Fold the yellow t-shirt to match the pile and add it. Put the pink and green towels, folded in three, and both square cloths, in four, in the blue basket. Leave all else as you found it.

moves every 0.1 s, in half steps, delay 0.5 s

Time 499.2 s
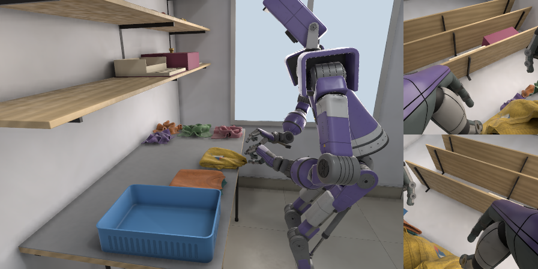C518 R559616576415547479454412488009t515529624i516564625m506543574r490540565e651568630 L551616533431547555537588470014t515473624i515433626m507456574r490460566e599584431

R483500500501500492500t500506499i500494499m500500499r500500499 L482500508494500494500t500496499i500505499
R465500498504500484500t500503500i500499500m500499500r499500500 L466500518490500488500t500498500i500503500
R450500497505500480500t500502500i500498500m501500500r499500500 L455500524488500485500t500499500i500502500
R444500497505500480500t501506499i501494499m500500499r500500499 L449500529486500485500t500494499i501506499m500500499r500500498
R439500497505500480500t500503500i500496500m500501500r501500500 L445500529486500485500t500497500i501504500m500500501r501500500
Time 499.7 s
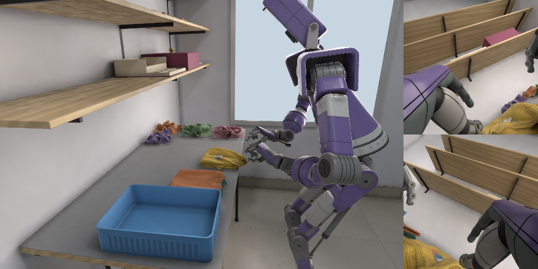C518 R559615576415547479454412489012t515527624i515566625m506544574r490540566e651567631 L551615533431547555537588471013t515473624i515433626m507456574r490460566e599584430

R439502497505500480500t500502500 L446500527486500485500t500497500i501504500m500500501r500500501
R439500497506500479500t500506498i501494498m500500499r500500499 L445500529487500483500t500498501i500503501r500500501
R448500498505500480500t499502500i500497500m500500501r500500501 L452502527487500483500t500497500i500504500
R458502498504500482500t500502501i500498501 L460504522486500485500t500496500i500505500
R465504498504500482500r500500501 L469506516488500485500t500495500i501506500
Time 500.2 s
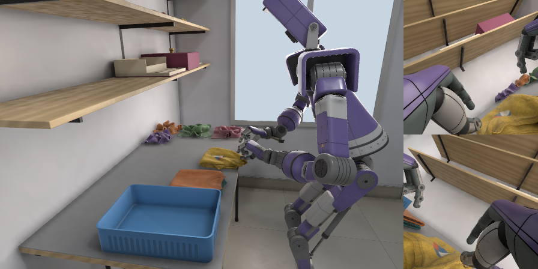C518 R547616576423561481440421485002t516534624i516559625m506544573r490540565e648570630 L539616539438561549548579461003t515467624i516440625m507456574r490460565e597587434

R475512499504500484500t500503501i500497501 L479512512490500486500i501505500
R484522503502500488500t500505500i501495500 L485520507493500491500t500496500e471494509
R489530502501500490500t500506500i501494500 L487530506494500494500t500496500
R489536500503500492500t500506498i501493498m500500499 L490534505496500494500t500497499i501505498m500500499
R492536499503500492500t501511496i502488496m500500497r500500497 L492536504496500494500t500491497i501511496m500500497r500500498
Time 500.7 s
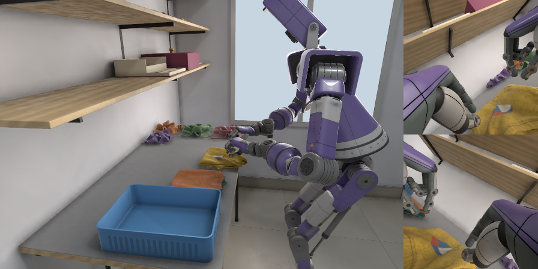C518 R534617575435574483428433482000t515537624i516557626m506544575r490540566e641575628 L527617545448575541558566453000t515463624i516445626m507456575r490460566e586589441

R496530501503500492500t502518493i503482493 L495530502496500494500t500495498i501507498r500500497
R497524501t502522492i503480491m500500497r500500497 L497524501t501489496i502512495m500500497r500500497
R500518500i503481491m500500497r500500497 L500518500t502483493i504519492m500500497r500500497
R502514501i503481491m500500497r500500497 L500514500t502481492i503520491m500500497r500500497
R500510500m500500497r500500497 L500510500t502482493m500500497r500500497
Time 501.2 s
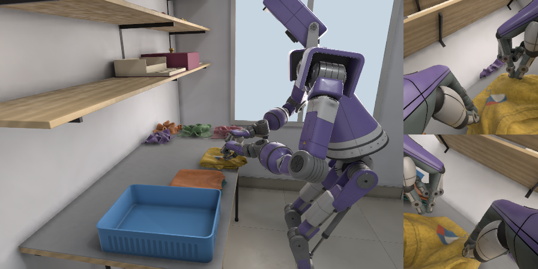C518 R530625575442580485422440481000t515540625i517550625m506544573r490540566e635576628 L524625547453580537562560449000t515460624i517449625m507456573r490460566e582589444

R500508500m500500497r500500497 Li504519491m500500497r500500497
Rm500500497 Lm500500497r500499497
Rm500500497r500501498 Lm500500497
Rm500500497r500501498 L500502500t503482493m500500497r500499498
Rm500500497 Lr500499498
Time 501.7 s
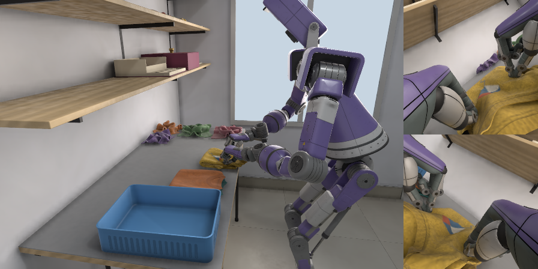C518 R530629575444581486421442480000t514543624i517551626m506544569r490540560e635578626 L524629547455581536563558449000t514459624i518450625m507456569r490460561e583590446

Rm500501498r500501499 Lm500499498
Lr500499499
R502502501r500501499 L503500499m500499499r500499499
R509502499r500501499 L510500497
R516502497501500498500 L517502495
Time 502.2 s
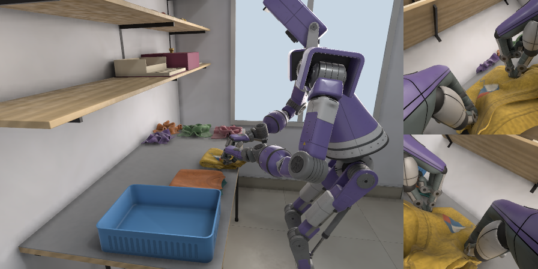C518 R530629575444581486421442480000t514543624i517552626m506544564r490541557e635578626 L524630547455581536563558449000t514459624i517450625m507456564r490458557e583590446

R520502497 L520502497
R520502497 L520500497501500498500
R518500496 L520500497e501498490
R518500496 L518500496e501498492
R518502496 L518500496e509498493
R521502495 L521502495e513498494
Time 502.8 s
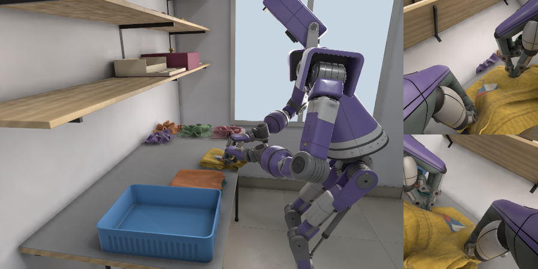C518 R532630575444582486421442480000t513543624i517552626m506545563r490543556e637577626 L526630546455582536563558449000t514459624i517450625m507455563r490457555e585590445

R519500494 L518502496498500499500e513500494
R518496496t504518493i504480492 L516502497
R513484500499500504500t503510496i502488495m500499504r500499503 L509500499
R510472501497500508500t502500499i500498499m500498507r500499505e520490503
R510464501498500512500t502491500i499509500m500499506r500496507e520490503
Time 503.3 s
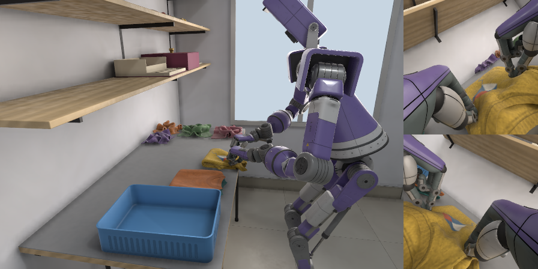C518 R538630574444582486421443480000t513543624i517552626m506545563r490543556e641577626 L532630545455582536564558449000t514459624i517450625m507455563r490457555e587590443

R511462500498500512500t501497500i499504500m500500506r500498507e523490500
R513470500496500511500t501493500i499508500m500500505r500499506
R516480502498500512500t500497500i500503500m500500502r500501503
R527496503496500516500t500492500i499508500m500500502e529496491
R539504503495500520500t500497500i500503500
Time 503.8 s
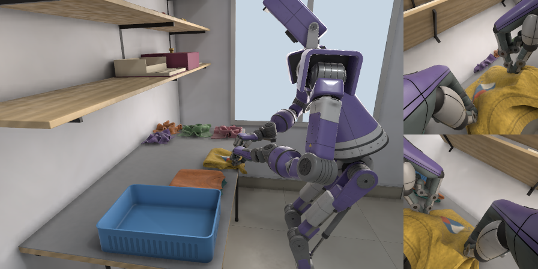C518 R542626573441580485423440481000t514541624i516552626m506543568r490542559e646575626 L534630545456582536564557448000t514459624i517450625m507455563r490457555e589590442

R552508504494498523500t500493500i499507500
R561510503494498523500t500498500i499502500
R563512503494498523500t500493500i499508500
R557514506494498523500t500497500i500503500
R549516505494498523500t500493500i500507500
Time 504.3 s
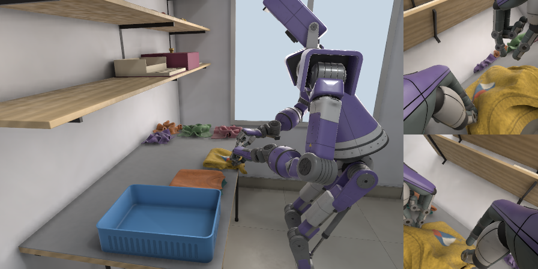C518 R547620574432571483431430483005t515532624i516562625m506544573r490540566e653572625 L534630544456582536564557448000t514459624i517450625m507455563r490457555e589590442

R535516504494500523500t500498500i500502500
R522520504494500521500t500493500i500507500
R514524503496500518500t500497500i500502500
R510528501496500518500t500493500i500507500
R508534501496500518500t500498500i500502500e473536475
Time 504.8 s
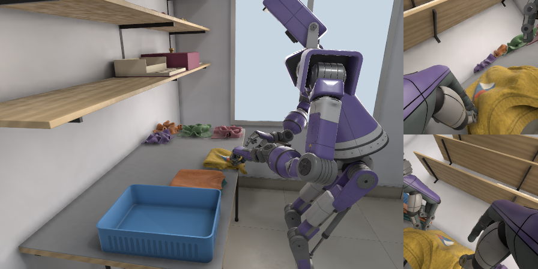C518 R562622575419554478448416486015t515525624i515568625m506544574r490540566e654569628 L534630544456582536564557448000t514459624i517450625m507455563r490457555e588590442

R506536500494500517500t501493500i500507500e464538476
R506536502496500518500t501498500i500502500e461538473
R506536502496500518500t500493500i500507500e461538467
R504532501496500518500t500498500i500502500e460536464
R502528501494500517500t500493500i500507500e463536461
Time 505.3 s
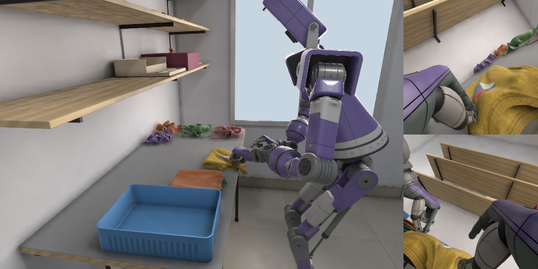C518 R567628576410537476465407491026t515518624i515576626m506544574r490540566e650577621 L534630545456582536564557448000t514459624i517450625m507455563r490457555e588590442

R502522501495500513500t500490500i500510500e470530464
R503512499499500508500e484516479
Rt500494500
R500500500
hold
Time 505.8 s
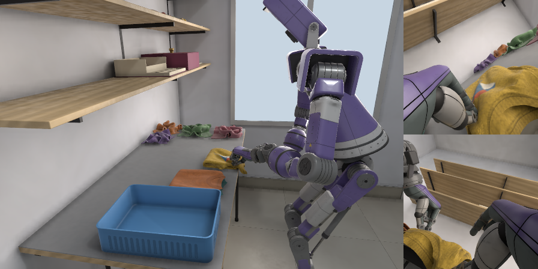C518 R568636576405520474481402495036t515512624i515582626m506544574r490540566e640588612 L534630545456582536564557448000t514459624i517450625m507455563r490457555e589590442

hold
hold
hold
hold
hold
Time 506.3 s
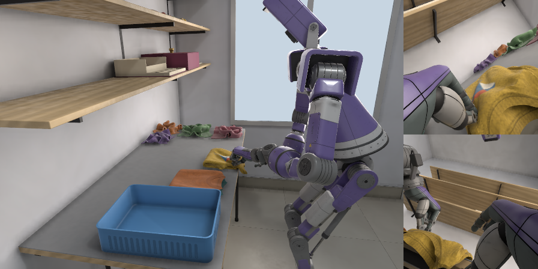C518 R568638576405514474486401496051t515502624i515592626m506544574r490540566e638590610 L534630545456582536564557448000t514459624i517450625m507455563r490457555e588590442

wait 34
R497490501501502492500t500503500i500497500
R498476499504502484500t500504500i500496500e517468547
R498468499504500482500t500502500i500499500
R496464499504500482500t500504500i500496500
R496462499504500482500t500504500i500496500
R497462497504500482500t500504500i500494500
R496462499504500482500t500504500i500496500
R494464498504500482500t500504500i500496500
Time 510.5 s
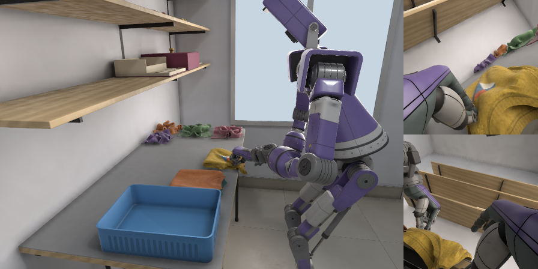C518 R568635576406522475479402495047t515505624i515589626m506544574r490540566e641584617 L534630545456582536564557448000t514459624i517450625m507455563r490457555e588590442

R492470497506500483500t500504500i500495500
R491476497506500483500t500506500
R482482498505500480500t500509500i500495500
R469486497506500479500t500505500i500495500
R453488496506500479500t500503500i500495500
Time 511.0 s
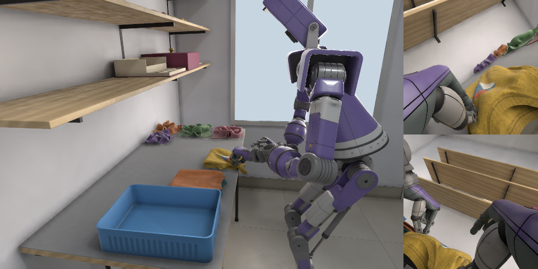C518 R567626576411538476463408491039t515510624i515583626m506544574r490540566e645572629 L534630545456582536564557448000t514459624i517450625m507455563r490457555e589590442

R440490496506502479500t500505500i500494500
R434490495506502477500t500504500i500494500
R436492496504500476500t500506500i500494500
R444492497506500479500i500494500
R458496498506502479500t500506500i500494500
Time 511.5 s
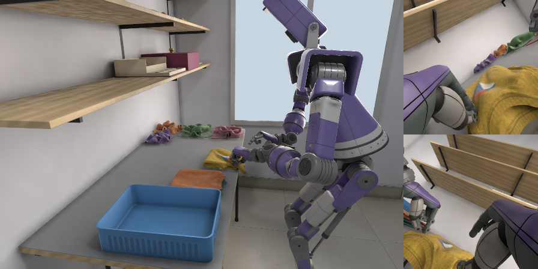C518 R562621575419555479446417486026t515518624i515576626m506544574r490540566e644566634 L534630545456582536564557448000t514459624i517450625m507455563r490457555e589590442

R471502498504502482500i500494500
R482508498502500488500t500505500i500494500
R487518500501500492500t500505500i500495500
R489524500503500492500t500505500i501494500
R489528500503500492500t500505500
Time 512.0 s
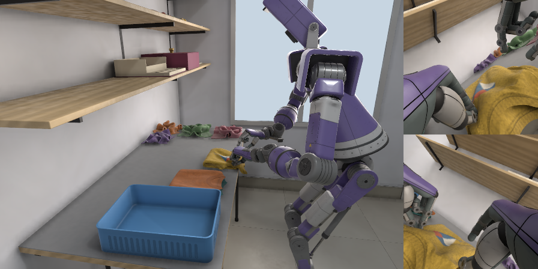C518 R546620574432572483430430483016t515525625i515567626m506544574r490540566e640567635 L534630545456582536564557448000t514459624i517450625m507455563r490457555e588590442

R491528501503500492500t500505500i501494500
R494524500501500492500t500505500i501494500
R496520501501500492500t500505500i501493499
R496514499t500505500i501493498
R497508501t500505500 L498500499
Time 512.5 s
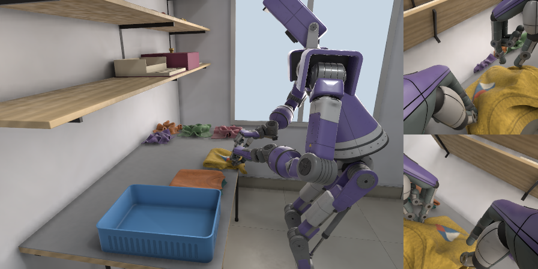C518 R542624573440579485424438481004t515532625i516558626m506544574r490540566e637570633 L534630545456582536564557448000t514459624i517450625m507455563r490457555e588590442

R490504503t500506500i500496499 L491500501
R482502504t500507500 L482500504
R475502506t500507499 L477500505
R476502506t501507497i501494498 L477500505
R476502506t502516494i503484494m500500497r500500498 L479500505
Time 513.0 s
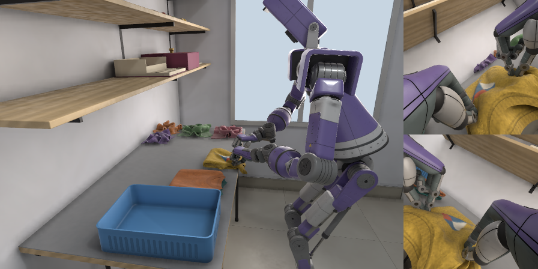C518 R540630573445582486420443481000t515539625i517551625m506544574r490540566e635572632 L534630545456582536564557448000t514459624i517450625m507455563r490457555e588590442

R477502505t502522492i504478491r500500497 L477500505
R475500504t502522492i504477490m500500497 L477500505
R477500505m500500497r500500497 L477500505
R479500505t504523491m500500497r500500497 L477500505
R476500506t504524491m500500497 L477500505502500501500
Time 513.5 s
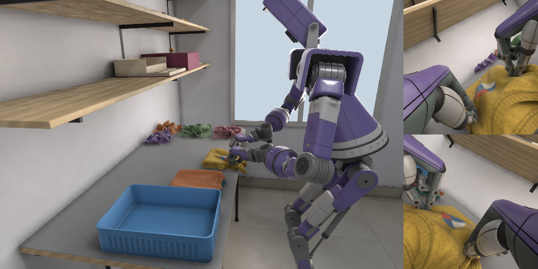C518 R536630575445582486420443480000t515542625i516553626m506544574r490540566e632573632 L530630545456582536564557448000t514459624i517450625m507455563r490457555e585590444

R476502506m500500497r500500497 L476500506e481496506
R479498505m500500497 L479496505e479494505
R484486503m500500497r500501497 L484484503
R491474501m500500497 L491474501
R493466502m500501498r500501498e484476520 L495468502
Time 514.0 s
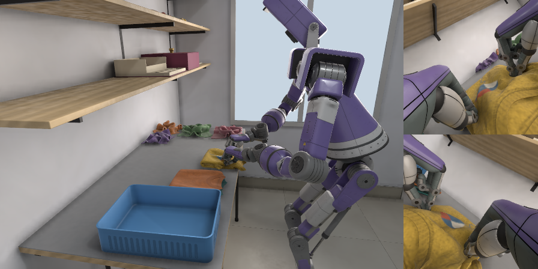C518 R530630576445582486420443481000t513542625i517550625m506544569r490540561e628574631 L524630547456582536564557448000t514459624i517451625m507455563r490457555e582590446

R495464502m500501498r500501499 L495466502
R493466502 L495464502
R495468502r500501499 L496466501
R496478501r500501499 L496478501
Li503518492
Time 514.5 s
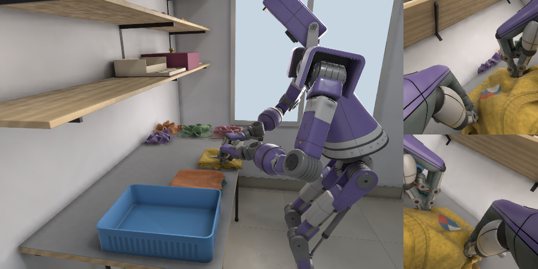C518 R526626577445582486420443481000t513542625i517550625m506544564r490541557e625571633 L520626548455582536564557449000t514459624i517451625m507455563r490457555e577588446

hold
Lt503486494i503514494m500499499r500499499
Rt502501499i500501500m500499504r500499504 Lt501495498i500505498m500499497r500499498
Rt502500499m500499507r500498506 Lt501498499i500502499m500500501r500500501
Rm500499508r500498507 Lt501498499i501502499m500501503r500501503
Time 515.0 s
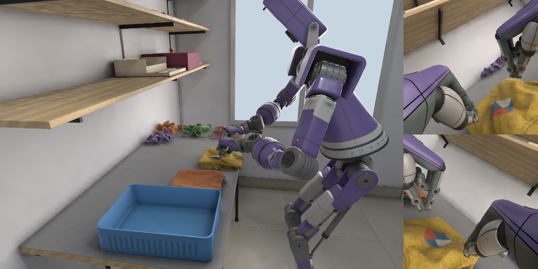C518 R524619577445582486420443481000t513542625i517550625m506545563r490543556e623568636 L518618548455582536564557449000t514459624i517451625m507455563r490457555e574586445

Rt501505498i501495499 Lm500502505r500502505
Rt501506498i501494498m500500501r500500501 Lm500501504
Rm500500498r500501499 Lr500501503e510508501
Rr500501498 Lm500500502e535522510
Le555530518
Rm500500499 Le562530522
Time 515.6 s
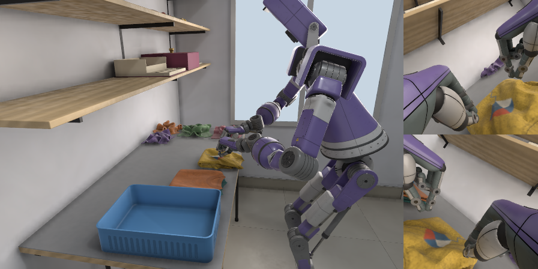C518 R524619577445582486420443481000t514541625i517553626m506543570r490541562e623568636 L518619548455582536564557449000t514460624i517449625m507455564r490457556e574586445

Le563530527
Rt501505498 Le561528530
Ri501496499 Le558524534
Rt501504498 Le555520537
R497500501503496497500 L497500501498504499500e530512528
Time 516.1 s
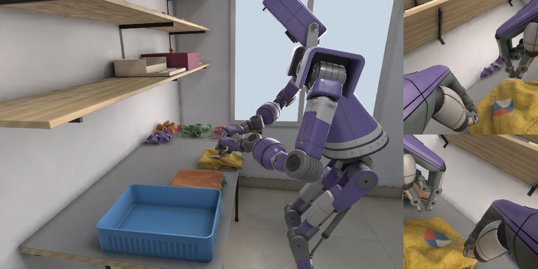C518 R524619577445582486420443481000t514542625i517552626m507543569r490542561e623568636 L518618548456582536564557449000t514460624i517449625m507456568r490459560e584591448

R483498505506486489500 L483498505491514495500e463494497
R470494506510476484500 L469494510484522490500e401472473
R461490507511472483500 L460492511481526489500
R458490510511472481500 L457490512481528489500
R458490510511472481500 L455492512481528487500
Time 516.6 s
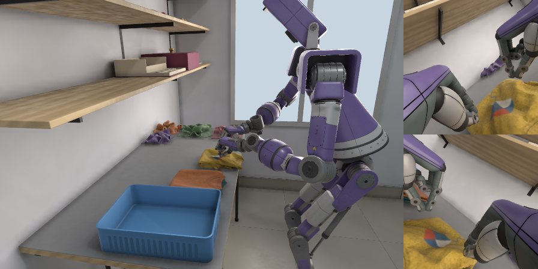C518 R524619577445582486420443480000t514541624i517552626m507543568r490542561e622567636 L518618548456582536564557449000t514460624i517449625m507456568r490459560e597597456

R455488512511472483500 L453490513481528487500
R456488510509474482500 L453490513483526488500
R456490510509474482500 L455490514483524488500
R455490512511474483500i501497499 L455492512483526488500
R455492514513474481500 L457494512483526488500
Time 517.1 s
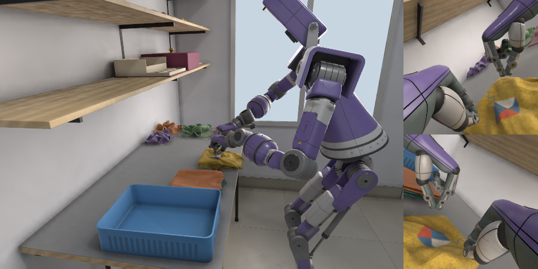C518 R516618579461591484420458458000t514541624i517552626m507543568r490542561e604552642 L510617551470590532555543428000t514460624i517449625m507456568r490459560e568586451

R457492514513472481500 L457492514483526488500
R459494515515474482500 L463496514483526488500
R464504512514476486500e438476435 L466502511484526492500
R469514510512478490500e458508451 L469512510487522495500
R474528508512480491500e465528456 L471524509488520498500
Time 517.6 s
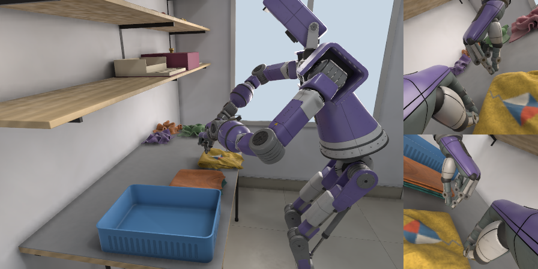C518 R505616581479597484428474436000t514541624i518552626m507543568r490542561e577526634 L499616554487597521539525411000t514460624i517449625m507456568r490459560e545568457

R473534505511480493500e467540454 L474532508488520498500
R477538505511480493500e473548456 L477538505488520498500
R484540503511482493500e480552461 L483540505488520498500
R493540502506490496500t501504499e492550476 L493538502
R498540499503496499500e500548487 L500540500497504501500
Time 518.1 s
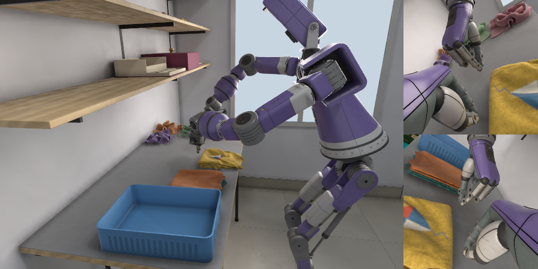C518 R496616585495600493443491419000t514541624i518552626m507543568r490542561e561521618 L489617556498600509520509402000t514460624i517449625m507456568r490459560e537561472

R500536500t501503498e504542495 L501538498
R500530500e505534498 L500530500
R509518499e508516507 L507520498
R516504497e510496519 L514506497
R520500497 L519498494
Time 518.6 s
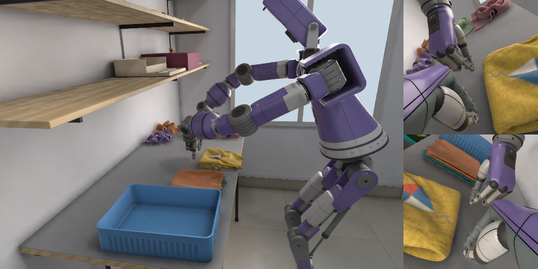C518 R492627586501600500455500411000t514541624i518552626m507543568r490542561e557535610 L485627557501600500505500400000t514460624i517449625m507456568r490459560e537561487

R521502495 L522502493
R518498496 L519500494
R519498494t501510499i501491497e512492521 L520500497t501494498i501507498m500500501r500500501
R521500495t502518496i502484494m500500499r500500499e513496522 L519500494t502487495i503514494m499500500r500500499
R521500495t503523493i503479490m500501498r500500497e512496519 L521500495t502482493i503519491m500500498r500499498
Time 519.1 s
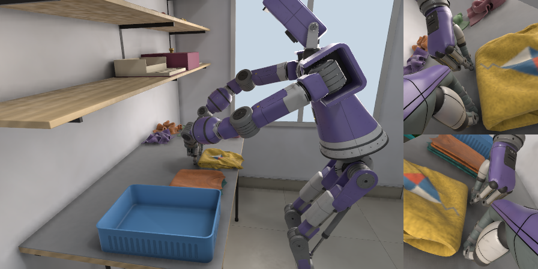C518 R494632586500600501455501411000t514541623i518552626m507543568r490542561e559538612 L487632556500600500505500400000t514460624i517449625m507456568r490459560e538563485

R518500496m500500497e511496517 L519500494m500500497
R519500494t504515494i497487493m500500497r500501497 L521500495i498515493r500499497
R520500497i502487493m500500497 L521500495m500500497
R521500495r500501498 L520500497m500499498
R521502495t509515495m500500497e513500517 L519500494i503517492m500499498
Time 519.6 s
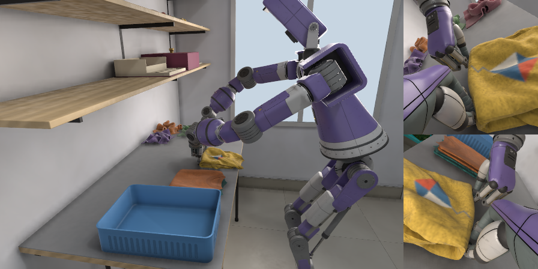C518 R499632584500600501455501411000t514546624i524548625m507544568r490542560e562535617 L492632555500600500505500400000t515459623i523452625m506456568r490459560e539565478

R518500496t509516495 L518500496r500499499
R511500498 L511500498t507484494
L504500499
Ri503487494m500499498
hold
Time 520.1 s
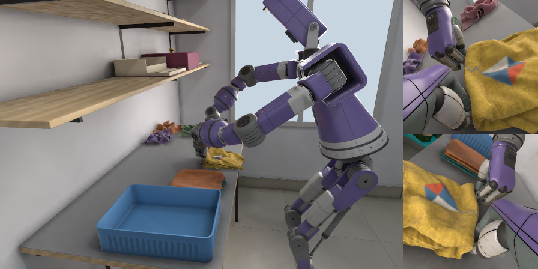C518 R504632583500600501455501411000t507550622i518543622m506545565r490543556e565534621 L498632554500600500505500400000t510458622i517452625m506455564r490457557e540566472

hold
Rt510518494i503485493
hold
hold
R497500501m500499498 L496498501
